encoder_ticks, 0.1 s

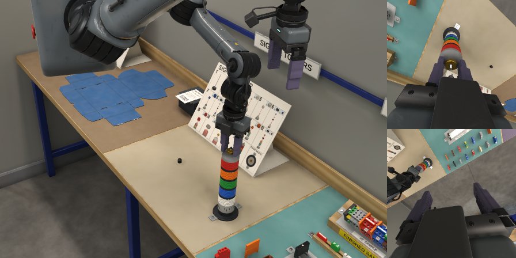R joints -34 136 45 112 -75 34 147, 446 -295 645, 0 0 -100, 0 -100 0, 94. L joints 70 -2 -101 69 -73 -15 21, 430 -59 265, 0 0 -100, -64 77 0, 33. Torso joints 735. Base. Camera -47 -1212 1160, 24 80 -55, 96 -28 3
1663,3601,2556,3321,1198,2436,3722,94,2844,2020,895,2834,1216,1879,2287,33,735,0,0,2048

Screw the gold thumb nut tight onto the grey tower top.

1664,3601,2556,3320,1198,2437,3722,94,2843,2021,897,2834,1216,1878,2593,33,735,0,0,2048
